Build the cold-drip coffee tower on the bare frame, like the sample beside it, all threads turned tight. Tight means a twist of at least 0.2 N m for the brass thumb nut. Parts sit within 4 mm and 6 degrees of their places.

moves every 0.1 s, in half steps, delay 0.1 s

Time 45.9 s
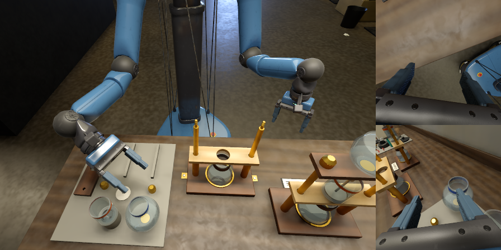C547 R459624311572548450443500418071e437600417 L596645381501600491420506559094e569613457

R433508462496536496500
R438508464496538496500
R444508469496536496500
R453508474496530496500
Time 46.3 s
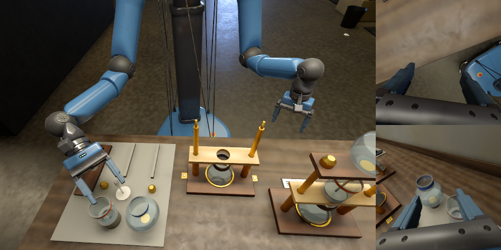C547 R444625302557544431423500437071e435601419 L596645381501600491420506559094e569613457

R469506483497522497500
R487502494
R499498499499502501500
hold
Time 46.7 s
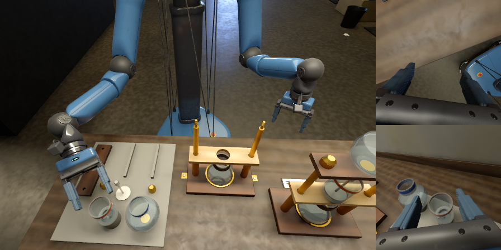C547 R438626299548542423415501447071e435602420 L596645381501600491420506559094e569613457

hold
R500500500
R501502499
R504516496
R507532493
